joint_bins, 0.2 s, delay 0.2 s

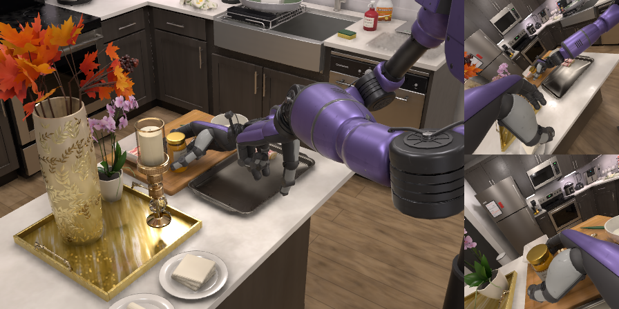R joints 12 31 -21 82 148 40 -34, 919 -579 87, 85 24 -46, 28 -96 1, 92, tips 26 23 218, 41 141 219, 11 141 219, -17 71 120, -37 69 104. L joints 87 20 -101 104 66 -46 30, 643 -101 275, 0 0 -100, -45 89 0, 74, tips 27 -32 218, 42 -132 219, 11 -132 219, -17 -70 116, -37 -68 104. Torso joints 778. Camera 925 1186 1149, -11 -85 -52, -99 14 -1

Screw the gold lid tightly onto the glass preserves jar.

120 134 130 139 132 132 127 140 128 128 128 128 128 128 128 128 128 128 128 127 128 128 128 128 128 128 127 129 128 127 113 128 128 128 128 128 128 128 128 128 128 128 128 128 128 128 128
